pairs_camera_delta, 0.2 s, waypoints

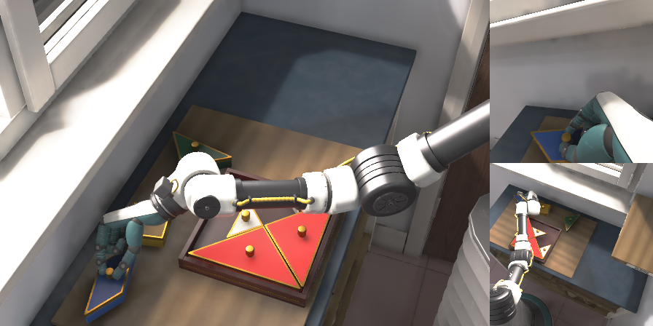R -233 184 1230, -27 96 1, -93 -27 26, 3, tips 15 33 124, 16 58 125, 7 44 69, -10 40 61, -21 40 55. Base. Camera 1084, 0 -69 -72

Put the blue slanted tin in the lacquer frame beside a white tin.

position x=+39 y=-55 z=-20 rotation rx=+0.0 ry=+3.7 rz=+3.6 grip=-2 thumb thumb_x=+2 thumb_y=+14 thumb_z=-4 index index_x=+2 index_y=-12 index_z=-4 middle middle_x=+0 middle_y=+0 middle_z=-5 ring ring_x=+0 ring_y=+0 ring_z=-3 little little_x=+0 little_y=+1 little_z=-3 | base forward=+0 left=+0 turn_left=+0.0
